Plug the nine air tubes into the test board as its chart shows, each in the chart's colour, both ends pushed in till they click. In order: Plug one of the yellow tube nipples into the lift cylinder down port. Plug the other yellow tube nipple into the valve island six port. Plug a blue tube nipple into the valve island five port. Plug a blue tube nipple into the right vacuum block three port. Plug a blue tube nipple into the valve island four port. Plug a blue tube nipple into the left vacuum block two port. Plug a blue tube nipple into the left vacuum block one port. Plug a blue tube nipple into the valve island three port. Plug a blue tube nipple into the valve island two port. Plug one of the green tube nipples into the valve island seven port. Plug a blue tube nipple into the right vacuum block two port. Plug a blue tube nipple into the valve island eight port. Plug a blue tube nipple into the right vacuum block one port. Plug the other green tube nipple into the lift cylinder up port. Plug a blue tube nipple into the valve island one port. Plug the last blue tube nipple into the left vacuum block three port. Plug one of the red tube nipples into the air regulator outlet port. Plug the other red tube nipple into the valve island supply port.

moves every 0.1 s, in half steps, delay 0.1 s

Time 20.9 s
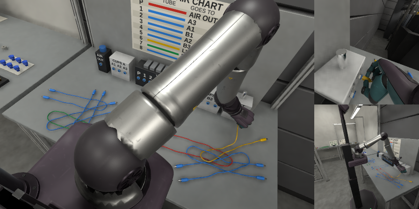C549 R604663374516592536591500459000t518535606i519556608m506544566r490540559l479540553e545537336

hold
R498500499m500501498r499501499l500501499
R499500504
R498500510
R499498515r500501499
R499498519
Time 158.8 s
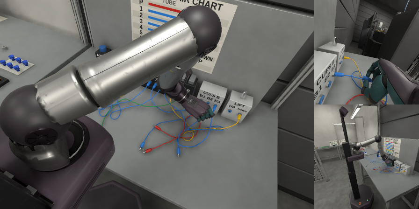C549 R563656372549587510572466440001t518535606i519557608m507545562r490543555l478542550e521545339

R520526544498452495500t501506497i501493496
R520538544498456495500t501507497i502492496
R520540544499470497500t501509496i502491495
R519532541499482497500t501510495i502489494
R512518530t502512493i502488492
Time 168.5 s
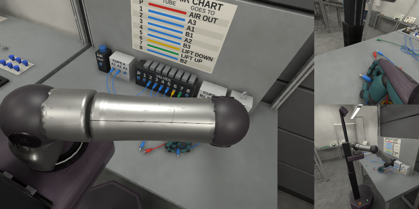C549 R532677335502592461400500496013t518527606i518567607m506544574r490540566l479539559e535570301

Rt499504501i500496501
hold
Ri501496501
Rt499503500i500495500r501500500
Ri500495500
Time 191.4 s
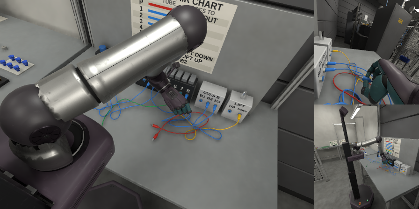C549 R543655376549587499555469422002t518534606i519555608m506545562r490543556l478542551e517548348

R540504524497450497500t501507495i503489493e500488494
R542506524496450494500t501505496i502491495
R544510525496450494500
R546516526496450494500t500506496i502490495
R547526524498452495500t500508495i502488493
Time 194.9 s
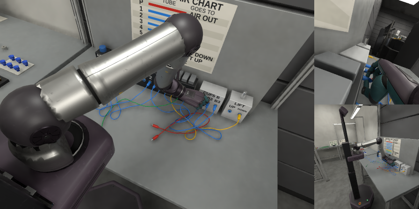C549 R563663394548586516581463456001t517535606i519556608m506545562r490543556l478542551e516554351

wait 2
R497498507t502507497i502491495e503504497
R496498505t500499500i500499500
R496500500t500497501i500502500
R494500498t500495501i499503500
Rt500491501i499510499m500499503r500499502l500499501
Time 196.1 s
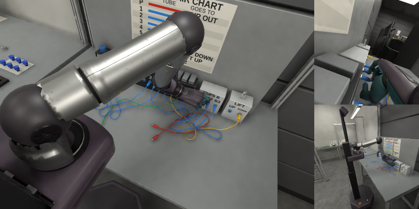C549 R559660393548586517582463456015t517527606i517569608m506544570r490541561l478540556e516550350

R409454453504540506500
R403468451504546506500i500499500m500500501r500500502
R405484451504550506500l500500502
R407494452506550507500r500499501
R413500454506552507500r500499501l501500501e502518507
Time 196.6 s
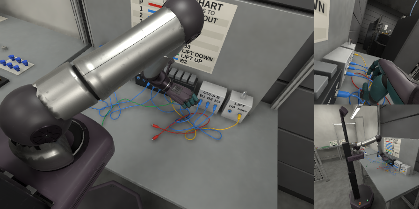C549 R542652384548587506568467435014t517527606i517567608m506544574r490541565l478540558e514545351

R414504455506550507500l501500501
R420506457507552505500
R422508458507550505500l500499501
R423508460507550505500
R425508461507550505500
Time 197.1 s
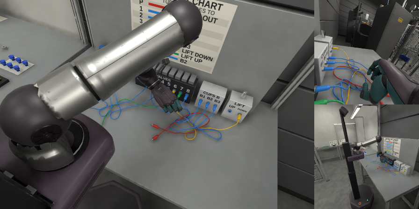C549 R525653374545589494541474413014t517527606i517567608m506544574r490540566l478539560e515549352

R427508460507552503500
R429506461507552503500
R431506461508550501500
R431506463508550501500e516520487
R431508463508550501500
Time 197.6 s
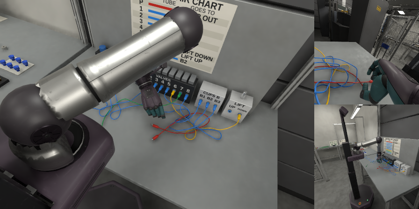C549 R512655367541590485512478403014t517527606i517567608m506544574r490540566l478539560e516552351

R431508463508550501500
R431508461509550499500
R431506463509550499500
R431506463509550499500
R431506463509550499500
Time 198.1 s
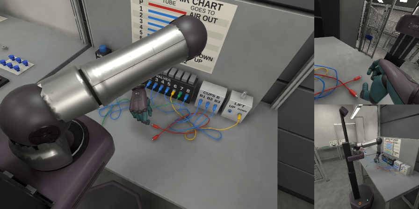C549 R497657360535591477476485404014t517527606i517567608m506544574r490540566l478539560e519555347

R429506461510550497500
R427506460508550496500e520512469
R426508457508550496500
R424508458508550496500
R424510458508550496500
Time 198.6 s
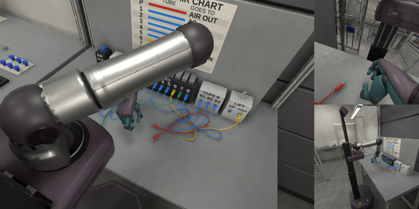C549 R483658352528592472445491417014t517527606i517567608m506544574r490540566l478539560e523556342

R420512457506550496500
R417516454506550496500
R413520452507550494500
R410530449507550494500
R410538449505548493500e511534487
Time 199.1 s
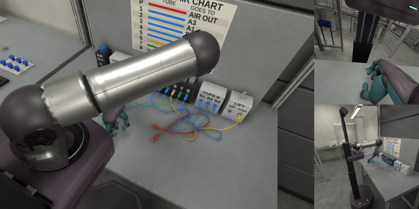C549 R468661344523592468423497437014t517527606i517567608m506544574r490540566l478539560e525558337

R421546455503538497500
R436548465503526499500
R459536478
hold
hold
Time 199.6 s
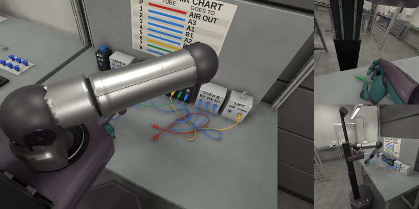C549 R455670337518592465411500454014t517527606i517567608m506544574r490540566l478539560e526566338

hold
R499500497
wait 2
R504508489501502498500
R508518479
R509530471
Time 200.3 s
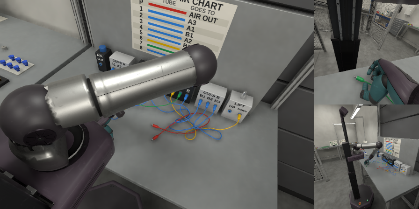C549 R455671336518592465411500455014t517527606i517567608m506544574r490540566l478539560e526566338

R509536471500502500500
R507536477
R504532484
hold
hold
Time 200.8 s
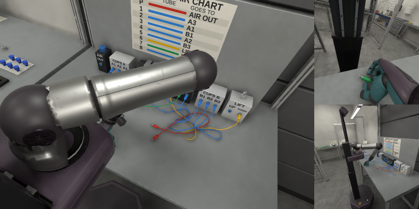C549 R456677332517592465410500456013t517527606i517567607m506544574r490540566l478539560e527570337

R501508498
hold
Ri500500501
hold
Rt500504501i500496501
hold
R501508498i500496501
Rt499503501i500496501
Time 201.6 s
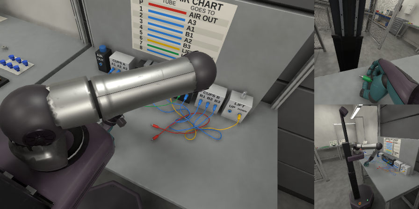C549 R456677332517592465410500456008t519530606i518563607m506544574r490540566l478539560e527570337

Ri500496501
Rt499502501i500496501
Rt499502501i500496501
Rt499503501i500496501
Rt499503501i501496501
Rt499500500i500500501
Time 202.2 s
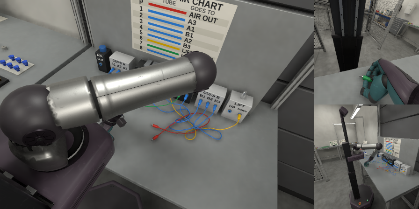C549 R456677332517592465410500456003t519533606i518558607m506544574r490540566l478539560e527570337

R501508498t499505498i501495498m500500499r500500499l501500498
Rt500511494i502490494m500500497r500500497
Rt501516492i503486492l501500497
Rt501514493i502487493m500500497r500500497
Rt500515493i502486493m500500497r500500497l501501497
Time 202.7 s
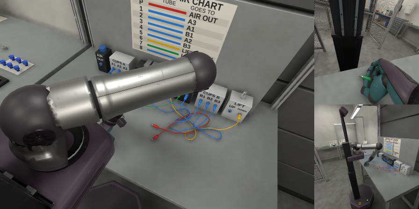C549 R456677332517592465410500456000t519535605i519557606m506544571r490540563l479539557e527570337

Rt501515493m500500497r500500497
Rm500500497r500500497l500500498
Rm500500497r500500497l500500498
hold
R501504498i502486492m500500497r500501498l500501498
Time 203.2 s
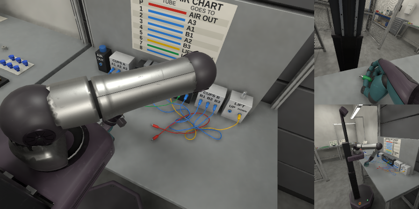C549 R456677332517592465410500456000t519535605i520557607m506544566r490540559l479540553e527570337

R501498498
R504476500
R510450502500496500500m500501498r500501499l500501499
R526418505500486500500t501513493i503487493
R543402510499472502500t501508496i502491496r500501498l500501499
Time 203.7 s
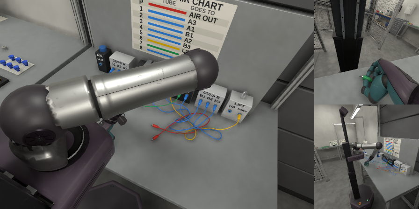C549 R458669333518592466412500452000t519535606i519557607m506545563r490541557l478541552e527565335

R571406516497460501500t500506497i501494497l500501499e498420478
R590422521497454503500t500507496i501492496r499501499
R603446526497450503500t501510495i502491494r499502499
R609464528497450503500t501511494i502489493
R609478528497450501500t501513493i502488492r500501500
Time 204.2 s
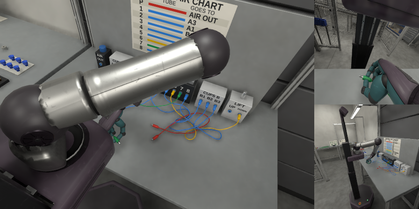C549 R476657338526592472431498428001t518535606i519557607m506545562r490543555l478542551e527552331

R606486525496450500500t502515492i503487492
R602492524496448500500i503486492
R600496525496448500500t503517491i501485491
R596498523496448500500e494490511
R594498523496448499500e495490507
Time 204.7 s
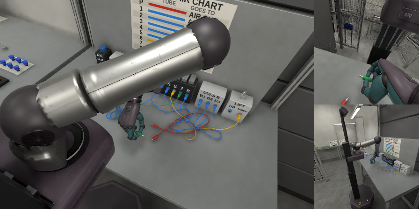C549 R495656343532592479456495410000t518535606i519557607m506545562r490543556l478542551e525547333

R592496522496450499500
R592496522498450499500
R591496524498450499500
R590498521496448499500t502514492i503486492
R588498520496448499500t502515492
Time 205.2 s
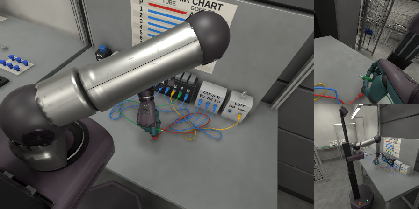C549 R513655348538592489488493401000t519535606i519557607m506545562r490543556l478542551e524545333

R588498520496448499500t502516491i503485491
R590496521496450499500
R590496521496450499500
R590496521496450499500e499482485
R590496521498450499500e501484479
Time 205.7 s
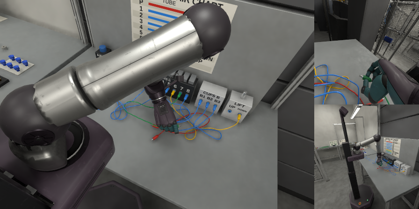C549 R531655353540592500522491403000t519535606i519557607m506545562r490543556l478542551e523541332

R592498522498450499500e502486477
R594498523499450497500e502486477
R597496521497448497500e502486477
R599496522497448497500
R600496523497448497500
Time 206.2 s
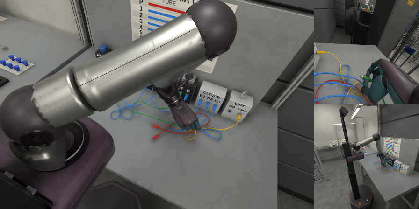C549 R552655358538592513557488418000t519535606i519557607m506545562r490543556l478542551e523538327

R604496524499450497500
R609498528499450497500
R613500528499450497500
R621506531500450496500
R624514534500450496500e519528473
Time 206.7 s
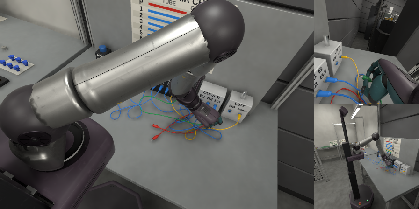C549 R571655364534591523578487439000t519535606i519557607m506545562r490543556l478542551e525537322

R617532535500456496500e524548481
R602548536499462497500
R574546536
R549536535
R526518527
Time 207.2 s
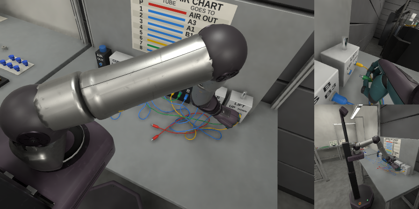C549 R590662371529591529590485459000t519535606i519557607m506545562r490543556l478542551e528547321

R511508515t502514493i503486492
R502502505t501510496i501490495
Rt501507497i502493496
hold
hold
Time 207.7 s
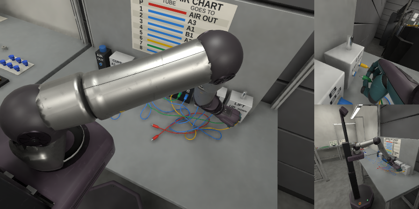C549 R592664373529591530590485459001t519535606i519557608m506545562r490543556l478542551e529549323

hold
hold
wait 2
R500498504503492499500
R505498510503484499500
R506498513
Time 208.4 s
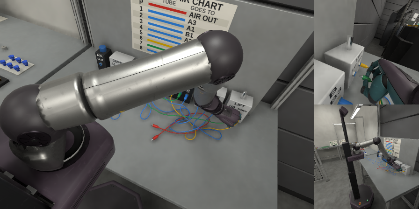C549 R592664374528591531591485462001t519535606i520557608m506545562r490543556l478542551e529549322

R506498513503490499500
R505498515
R504498517
R503498520
R503496520
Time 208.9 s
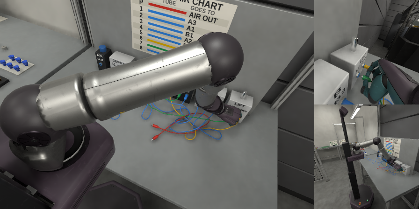C549 R594664377527590533593485465001t519535606i520557608m506545562r490543556l478542551e529550323

R502496524t501508496i501491495
R500498523t501510496i501490494
R500498523t502512495i501488493
R500498522t503513494i502487492
R499498521t504515493i502485490
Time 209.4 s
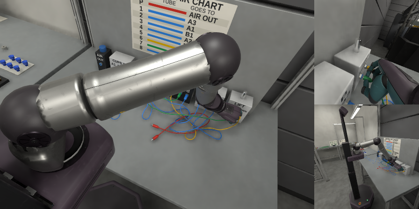C549 R594663379528590533592485465001t518535606i521557608m506545562r490543556l478542551e529551325

R499498521t505516492i502483488
Ri504484489
Rt504515492
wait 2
R495498507t502508497i502491495
R492498504t500500501i500499500
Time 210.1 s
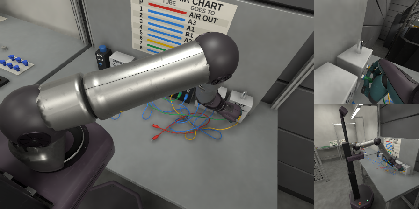C549 R595663380528590533592485465000t518536605i518557608m506545562r490543556l478542551e529551325

R492498499t500497501i500502500
R491500496t500495501i499503500
Rt500493498i499508499m500499503r500499502l500499501
R491496495t500493501i499508499m500499507r500496504l501497503
R488476487t500496500i499507499m500499509r500499505l500499504
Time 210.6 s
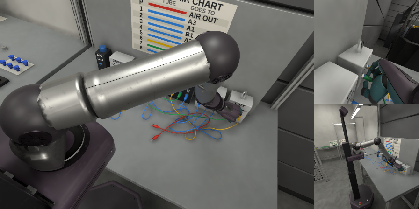C549 R594663380527590533593485466010t517530605i518564608m506544564r490542557l478541551e529551325

R476452478500498500500t500498501i500502500r500499503l500500505e493452472
R445434475500492500500i500499500m500500505r500501505l501499504
R413432476500486500500l501499504
R382446485499480502500l501499503
R362464497501476503500r500500502
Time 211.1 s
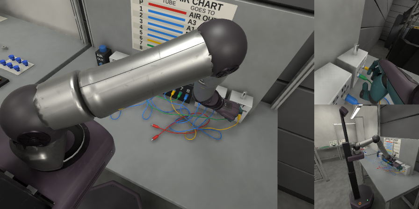C549 R583653376525590535594485471014t517527606i517567607m506543574r490541564l479539559e526538319

R352482506501472503500e485460484
R348494513501470503500r500499501e491478490
R347502515500470504500r500499501e495488496
R347504515500468504500e496496505
R348506518500466504500e498502512
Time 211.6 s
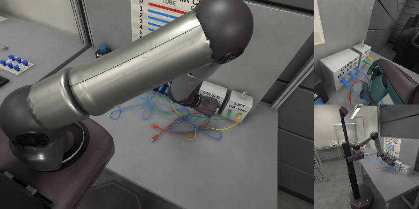C549 R556651378518591539598486487014t517527606i517567607m506543574r490540566l479539559e524533317

R348506518499464504500e497506518
R347508519500464504500e500512523
R348508518500462504500e499516530
R348508518500462504500e501522537
R348506518499460504500e498524544
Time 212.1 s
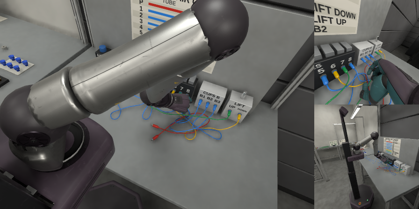C549 R527653382506591541599489511014t517527606i517567607m506543574r490540566l479539559e523535322

R348506518499460504500e496528550
R348506518499460504500e493532557
R348506518499460504500
R348506518499460504500
R348508518499458504500
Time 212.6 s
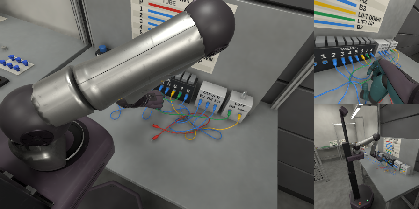C549 R494655387492592539592492539014t517527606i517567607m506543574r490540566l479539559e522540334

R348508518499458504500e474542580
R349508516499458504500e466546584
R348506518499460504500e459546585
R349506516499460504500e452542589
R348506518497460503500e441542589
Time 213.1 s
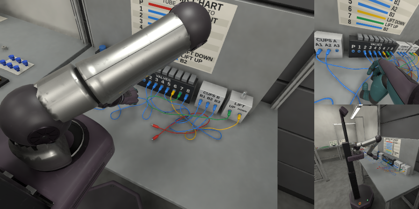C549 R467656390480592535579494561014t517527606i517567607m506543574r490540566l479539559e515549351

R348508518497460503500
R350508518497462501500
R351508516497462501500
R349506516497464501500e417532580
R349506516497464503500
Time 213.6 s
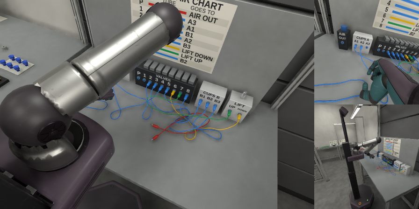C549 R437658394471592526561496579014t517527606i517567607m506543574r490540566l479539559e500556368

R348506518497464503500
R348506518499466504500
R350508518499468502500e400526556
R349512516497470501500e397530551
R351518515497472501500e398534545
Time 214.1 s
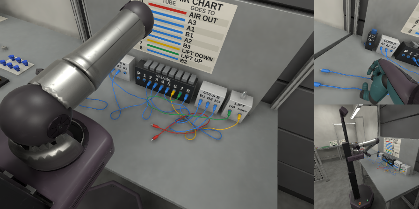C549 R407660397465592517541498591014t517527606i517567607m506543574r490540566l479539559e481561381

R358530515497474501500e400538539
R369540513497476501500e401546531
R394546509499482502500
R423546505
R455534500
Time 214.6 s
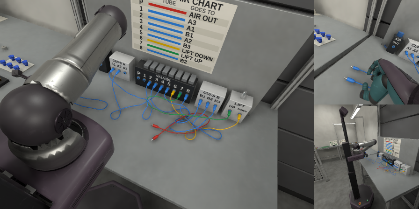C549 R381666400463592510526500597014t517527606i517567607m506543574r490540566l479539559e463569387

R479520499500498500500
hold
hold
R501498498
hold
hold
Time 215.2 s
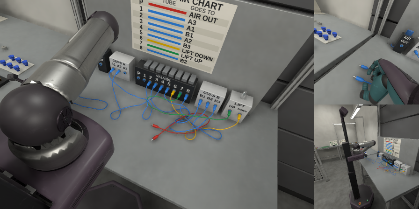C549 R377670401462592509524500597014t517527606i517567607m506543574r490540566l479539559e461572387

hold
hold
R503498497
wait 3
R501498498
hold
hold
R491506501502498501500
R482516504
R473528505
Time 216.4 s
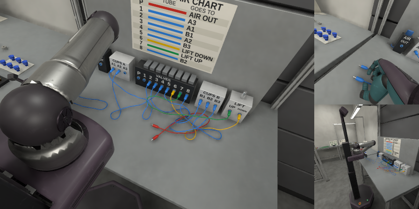C549 R376671401462592509524500597014t517527606i517567607m506543574r490540566l479539559e460572387

R473536505500498500500
R480536503
R489532500
R496522499
hold
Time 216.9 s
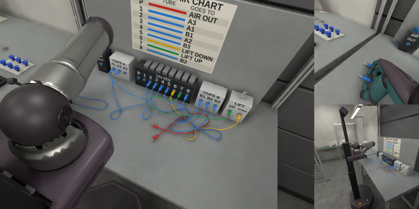C549 R372677402462592509523500597013t518527606i517567607m506543574r490540566l479539559e456577388

Ri500500501
Rt499500501
hold
Rt499500502
Rt499504501i500496501
hold
R499508497i500496501
Rt499503501i500496501
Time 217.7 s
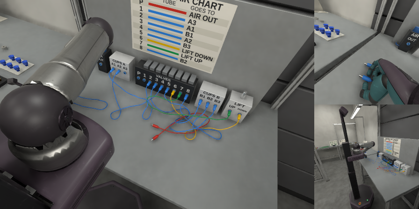C549 R372677402462592509523500597009t518530606i518564607m506543574r490540566l479539559e455577388

Ri500496501
Ri500496501
Rt500502501i501496501
Rt500503501i501496501
Rt499503501i500496501
